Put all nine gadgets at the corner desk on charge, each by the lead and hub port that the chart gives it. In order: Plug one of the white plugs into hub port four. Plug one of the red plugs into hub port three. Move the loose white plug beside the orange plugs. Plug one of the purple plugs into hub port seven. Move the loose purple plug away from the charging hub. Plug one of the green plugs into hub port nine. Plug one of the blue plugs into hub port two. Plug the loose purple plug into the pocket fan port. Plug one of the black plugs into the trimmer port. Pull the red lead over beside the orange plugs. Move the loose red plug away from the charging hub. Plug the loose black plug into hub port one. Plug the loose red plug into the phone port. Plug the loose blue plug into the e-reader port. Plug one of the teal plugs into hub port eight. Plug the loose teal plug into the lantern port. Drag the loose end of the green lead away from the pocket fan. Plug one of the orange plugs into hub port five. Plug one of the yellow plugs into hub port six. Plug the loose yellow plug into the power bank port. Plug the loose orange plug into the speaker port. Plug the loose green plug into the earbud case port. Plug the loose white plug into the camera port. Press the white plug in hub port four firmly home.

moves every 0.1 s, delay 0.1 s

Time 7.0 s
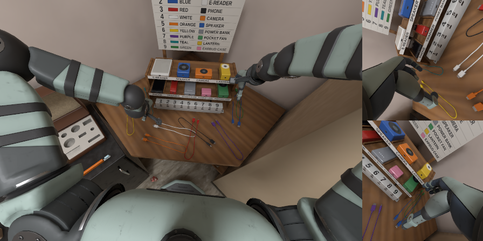C559 R558597345500600499509501600080t513490603i518589604m503590605r489590602e560505263 L459629338469595506482500402037t513495597i513428596m505463563r491466556e423531297 E505558

L502562505505506520500t501490495i501510497
L502555504504506516500t501490498i501510499
L502544503503504510500t500494499i500505500
L500527502502502505500t500498500i500504500
L499512500
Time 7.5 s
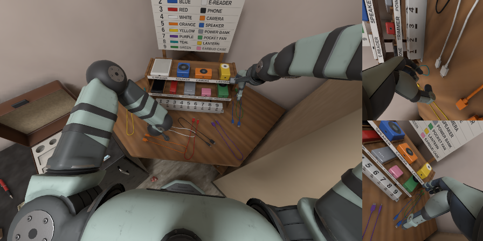C559 R557596345499600499509501600080t513490603i518589604m503590605r489590602e559505262 L459657341445582515473500404018t514482590i514440591m505463563r491466556e453555312 E505558

hold
Lt500498500
Lt500499499i500502499
Lt500493498i501508497m500500498r500500498
Lt500499500i500500501m500500499r500501500
